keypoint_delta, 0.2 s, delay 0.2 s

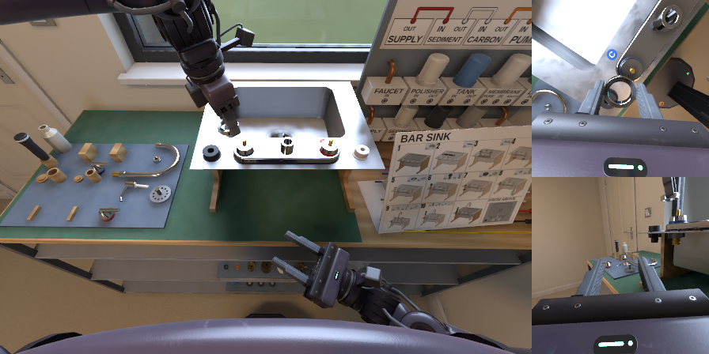R 38 463 162, -87 -19 46, 47 0 88, 50. L -80 327 394, 17 98 10, 50 0 -87, 46. Base. Head 0 53. Camera 647, 0 80 60, 100 0 0

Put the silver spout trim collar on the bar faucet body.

R500500500 L594501498497499510507499493 B500500500
